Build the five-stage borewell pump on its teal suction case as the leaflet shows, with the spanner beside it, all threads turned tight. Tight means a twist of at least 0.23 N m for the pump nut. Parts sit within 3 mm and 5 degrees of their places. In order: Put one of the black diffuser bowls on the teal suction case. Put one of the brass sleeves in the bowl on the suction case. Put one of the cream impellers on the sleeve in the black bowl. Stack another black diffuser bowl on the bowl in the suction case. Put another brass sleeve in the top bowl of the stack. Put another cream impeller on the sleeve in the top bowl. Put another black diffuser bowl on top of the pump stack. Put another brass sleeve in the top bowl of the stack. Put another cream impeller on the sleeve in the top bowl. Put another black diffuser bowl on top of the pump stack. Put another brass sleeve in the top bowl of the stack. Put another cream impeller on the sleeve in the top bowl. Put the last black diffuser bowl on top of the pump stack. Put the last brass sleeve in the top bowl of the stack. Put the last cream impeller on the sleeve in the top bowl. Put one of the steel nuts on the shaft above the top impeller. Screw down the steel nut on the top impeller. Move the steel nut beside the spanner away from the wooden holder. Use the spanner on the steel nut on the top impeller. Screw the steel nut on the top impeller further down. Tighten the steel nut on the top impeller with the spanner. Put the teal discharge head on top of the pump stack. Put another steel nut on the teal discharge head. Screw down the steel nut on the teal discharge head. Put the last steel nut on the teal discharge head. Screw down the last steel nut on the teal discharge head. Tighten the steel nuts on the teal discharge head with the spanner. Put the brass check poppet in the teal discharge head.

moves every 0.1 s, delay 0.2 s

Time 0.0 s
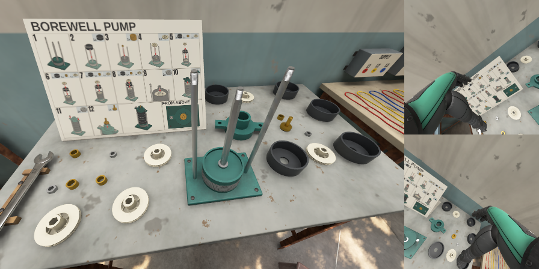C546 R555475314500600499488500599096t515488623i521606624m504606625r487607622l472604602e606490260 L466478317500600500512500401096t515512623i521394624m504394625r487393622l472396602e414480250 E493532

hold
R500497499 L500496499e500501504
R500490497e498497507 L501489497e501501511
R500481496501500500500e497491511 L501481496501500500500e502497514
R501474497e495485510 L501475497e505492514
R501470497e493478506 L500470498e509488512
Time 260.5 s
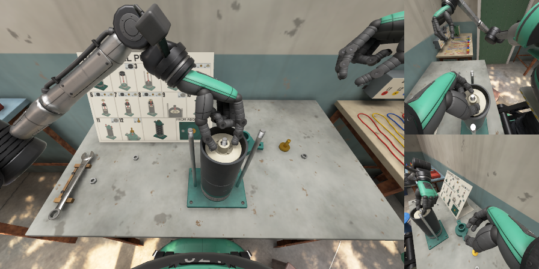C551 R575540319455584469443500582016t515531624i524562626m506563625r490540566l479539560e622556253 L512559293515584448404500472017t515475624i515431625m507457572r490459564l479460559e411558286 E500545

Rt500466501i497535500m499483466 Lm500500501r500501501
Rt501466497i494531496m500487461
Rt501477496i495519495m501497473
Ri495507497m501500486
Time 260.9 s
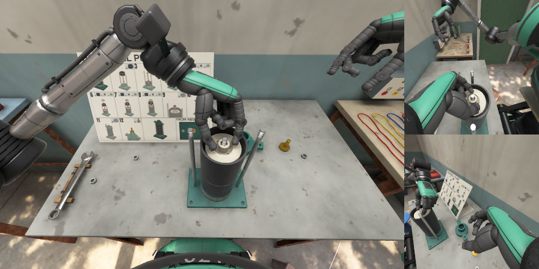C551 R575540319455584469443500582050t515504627i521593628m505544597r490540566l479539560e622556253 L512559293515584448404500472016t515475624i515431625m506457574r490460566l478461560e411558286 E500545

Rm500501493
hold
R500503500t500503501i500497500 L500497500
R501511500501502498500t500509501i500492500 L499489501
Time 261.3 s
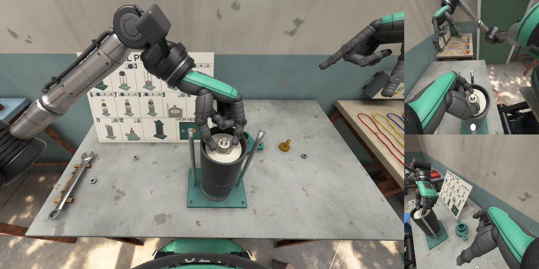C551 R575540319455584469443500582069t515488623i515602625m506543576r490540566l479539560e622556253 L512559293515584448404500472016t515475624i515431625m506457574r490460566l478461560e411558286 E500545

R502523501503504495500t500511501i500491500 L498479504
R503536501505507492500t500511500i500493498 L494472513
R504547501506508491500t500509496i500492490 L486469520500498500500
R507553501506509490500t500511489i501489482 L472468519500494500500e485482498
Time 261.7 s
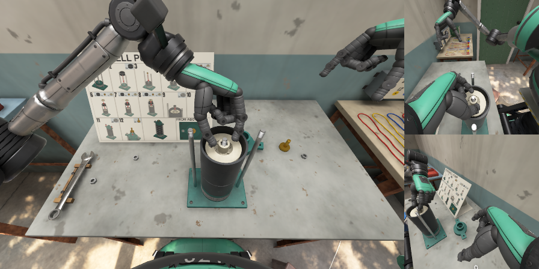C551 R576547319458587473446500584054t516498625i515591626m506543574r490540566l479539560e623559247 L511553295515584448404500472016t515475624i515431625m506457574r490460566l478461560e413555288 E500545

R510554500505509489500t500512483i501490484 L459468516500491500500e472482489
R513553500505509489500t500510486i501491492 L452469512500489500500
R515552499504508490500t501511492i501490498 L449472511500488500500
R518553498504508490500t501510498i500495500 L447479511500488500500
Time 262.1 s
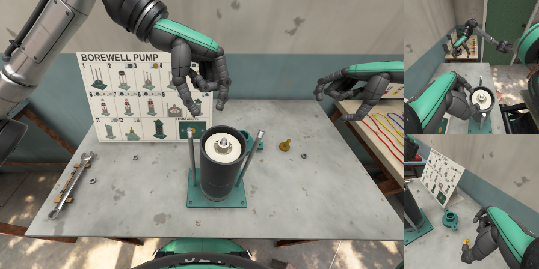C551 R579568320468594485457500590032t516514611i516577608m506543574r490540566l479539560e620570235 L499540302520584449407500463017t515475624i515431625m506457574r490460566l478461560e404548285 E500545

R518554497504508490500t500504499i500496500 L446486513500487500500
R515554497504509488500t500501500 L444496513500487500500
R510553496504509487500 L443503513499487501500
R507550495503509487500t500502500 L443508513499488501500
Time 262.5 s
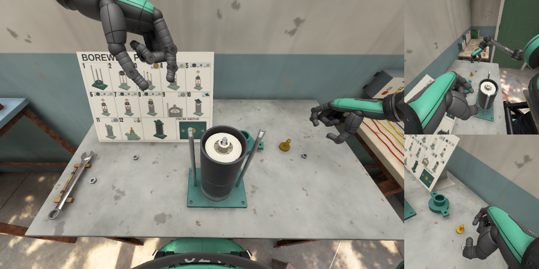C551 R587591319480598493468500595018t517523606i517570608m506543574r490540566l479539560e614578223 L478532307529584455415501447017t515475624i515431625m506457574r490460566l478461560e390545273 E500545

R505545496503508489500t500502499i500496499 L444510513500489500500
R503532497502506492500t501500500i500499500 L444511512500488500500e476488456
R501520498501504495500t501501500i500501500 L444511512500486501500
R500511499501503497500 L446510511500486501500
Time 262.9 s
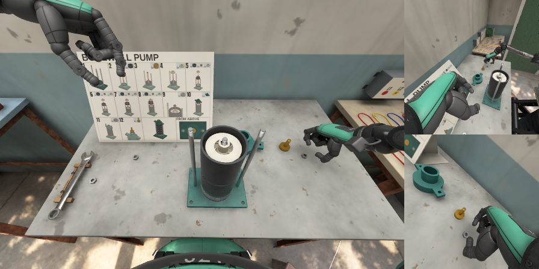C551 R590608318494600498478500598016t517524606i517568608m506543574r490540566l479539560e610582215 L458535311536584459424500435017t515475624i515431625m506457574r490460566l478461560e382544261 E500545

R500506499t500501500i500501500 L452509510500488500500
R501503500 L463507508500491500500
R501502500500500499500 L475505506500494501500
L488502503
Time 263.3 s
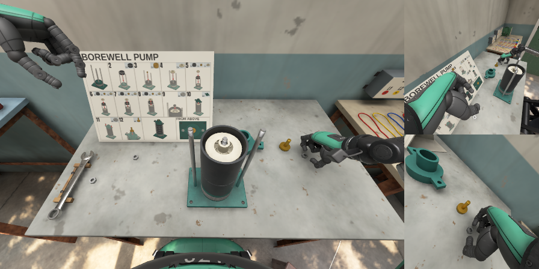C551 R591614317499600500483500598016t517525606i517569608m506543574r490540566l479539560e608583212 L434539317544584467439500421017t515475624i515431625m506457574r490460566l478461560e375536242 E500545

R500500500
L501500500500500500500
hold
hold
R499500500500504500500
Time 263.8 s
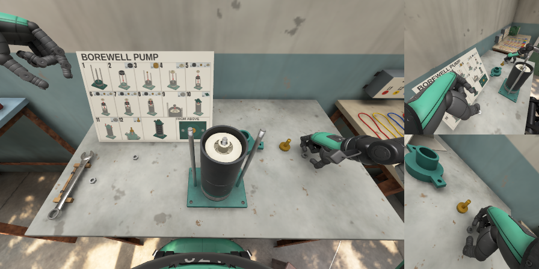C551 R591615317500600500483500599016t517525606i517569608m506543574r490540566l479539560e608583212 L430540318544584469442500418017t515475624i515431625m506457574r490460566l478461560e374535240 E500545

R499500501500509500500
R499501501500514501500
R499501502500516500500
R499502501500518500500
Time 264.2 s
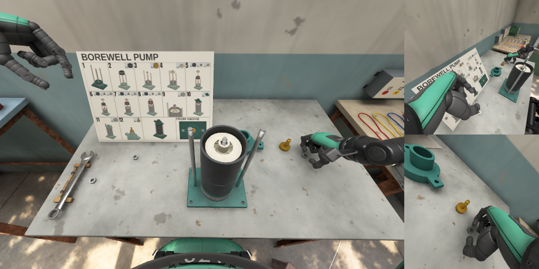C551 R591615318500600500494500600016t517525606i517569608m506543574r490540566l479539560e606585212 L430540318544584469442500418017t515475624i515431625m506457574r490460566l478461560e374535240 E500545

R499501502500518500500
R499501502500518500500
R499502501500518500500
R499502501500518500500
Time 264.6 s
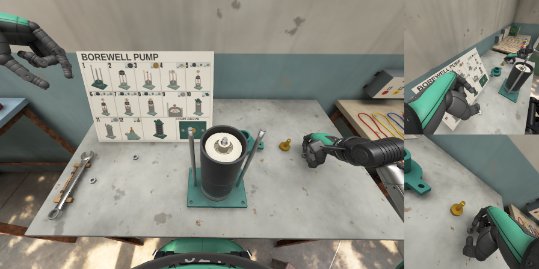C551 R590616318500600500519500598016t517525606i517569608m506543574r490540566l479539560e602589214 L430540318544584469442500418017t515475624i515431625m506457574r490460566l478461560e375535240 E500545

R499501501500518500500
R499501501500517500500
R499502501500516500500
R501503502500512500500
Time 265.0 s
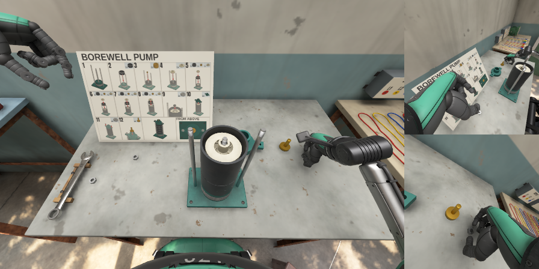C551 R590616319499600500540500592016t517525606i517569608m506543574r490540566l479539560e598592216 L430540318544584469442500418017t515475624i515431625m506457574r490460566l478461560e375535240 E500545

R501504502500507500500
R501503501
hold
hold
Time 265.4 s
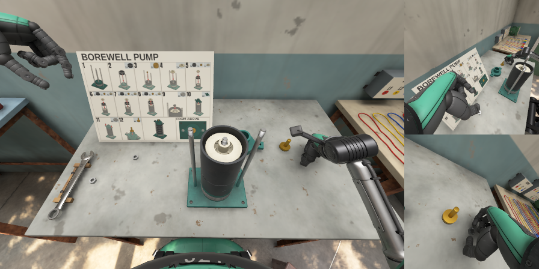C551 R590618320500600501553500585016t517525606i517569608m506543574r490540566l479539560e594595218 L430540318544584469442500418017t515475624i515431625m506457574r490460566l478461560e375535240 E500545

hold
R501501500
R502503500
R503504501
R503504501
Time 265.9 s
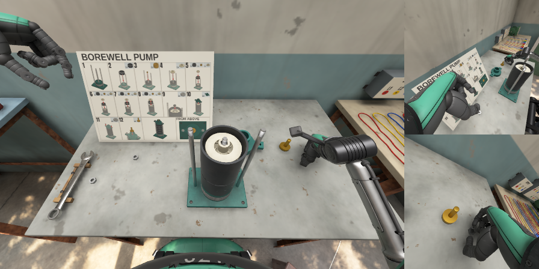C551 R590618320500600501553500585016t517525606i517569608m506543574r490540566l479539560e594595218 L430540318544584469442500418017t515475624i515431625m506457574r490460566l478461560e375535240 E500545

R503504501
R503505500
R503505500
R500500500
